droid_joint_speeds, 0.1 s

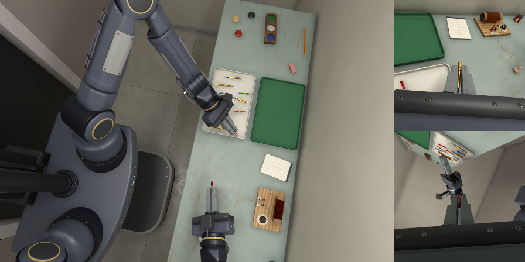R joints 6 52 20 98 47 51 -157, 441 77 193, -19 92 -34, -82 -34 -46, 4. L joints 62 39 29 119 94 21 20, 477 303 84, 70 -41 -58, -39 -91 17, 6. Torso joints 539. Camera 395 73 982, -5 22 -98, 98 21 0

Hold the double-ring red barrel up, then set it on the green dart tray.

[0.00, 0.00, 0.00, 0.00, 0.00, 0.00, 0.00, 1.00, -0.28, -0.14, -0.24, -0.09, -1.23, 0.49, 1.13, 1.00, 0.002]
